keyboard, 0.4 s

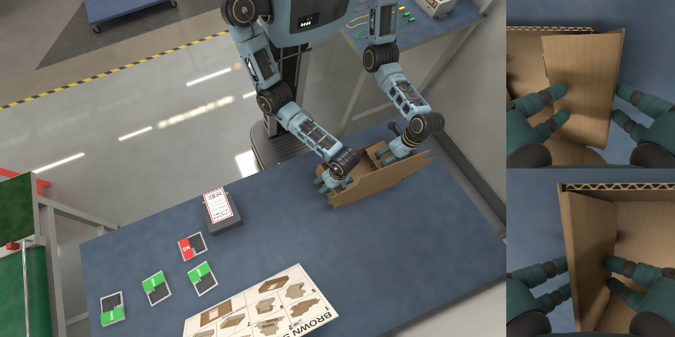R 219 972 341, 0 100 0, 93 0 36, 28, tips 19 -23 109, 19 21 109, -19 28 118, -19 -23 110. L 429 940 422, -15 99 -7, 91 17 37, 52, tips 19 35 117, 19 -34 117, -19 -34 117, -19 34 117. Base. Camera 1811, -6 92 40, 100 7 0

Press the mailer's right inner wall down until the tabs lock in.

R> z6 thumb 0 -2 1 index 0 3 1 ring 0 -3 1 L> z3 index 0 -1 0
